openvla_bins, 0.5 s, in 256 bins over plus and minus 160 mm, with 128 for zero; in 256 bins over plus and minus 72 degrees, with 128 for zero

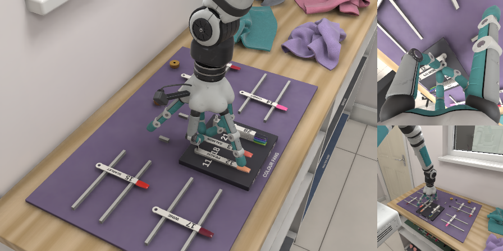R 29 25 940, -6 81 58, 47 -49 73, 11, tips 0 -14 133, 104 -34 137, 7 10 132, -9 11 131, -99 -32 140. Base. Camera 713, 1 -74 -67

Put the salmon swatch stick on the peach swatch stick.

128 132 132 122 126 130 12 128 128 128 128 128 128 128 128 128 128 128 128 129 128 128 128 128 128
